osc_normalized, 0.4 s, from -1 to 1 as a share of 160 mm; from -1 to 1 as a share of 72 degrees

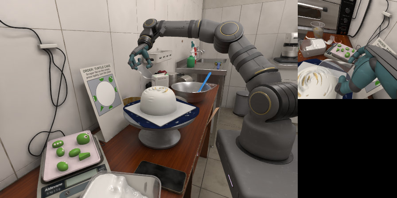R 471 -115 1077, -33 38 -87, 75 66 1, 24, tips 14 15 91, 13 64 92, 5 38 52. Base. Camera 324 469 1182, 20 -91 -35, -98 -20 -3

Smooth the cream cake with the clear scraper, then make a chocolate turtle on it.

[-0.215, 0.055, -0.022, -0.251, -0.181, 0.433, 0.79, -0.001, 0.035, -0.012, 0.007, -0.038, -0.016, 0.000, 0.000, 0.000, 0.000, 0.000, 0.000]
